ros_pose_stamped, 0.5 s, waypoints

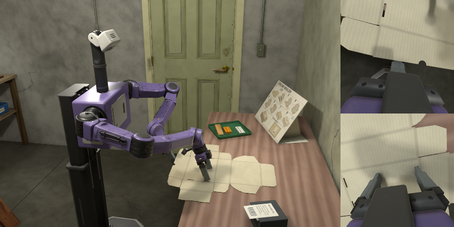R 591 -54 839, 32 0 -95, -1 -100 0, 93. L 394 60 815, 50 -8 -86, 0 -100 9, 0. Base. Camera 720 -1456 1736, -20 90 -38, 98 21 -3
right_pose: {position: {x: 0.5906, y: -0.0542, z: 0.8386}, orientation: {x: 0.987, y: -0.003, z: 0.163, w: 0.000}}
right_gripper: {position: 0.0933}
left_pose: {position: {x: 0.3941, y: 0.0599, z: 0.8146}, orientation: {x: 0.965, y: 0.011, z: 0.257, w: 0.044}}
left_gripper: {position: 0.0000}
base: {forward: 0.0000, left: 0.0000, turn_left: 0.000}

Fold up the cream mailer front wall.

right_pose: {position: {x: 0.5906, y: -0.0545, z: 0.8254}, orientation: {x: 0.988, y: -0.002, z: 0.157, w: 0.003}}
right_gripper: {position: 0.0940}
left_pose: {position: {x: 0.4572, y: 0.0806, z: 0.8772}, orientation: {x: 0.958, y: 0.024, z: 0.273, w: 0.083}}
base: {forward: 0.0001, left: 0.0000, turn_left: 0.000}
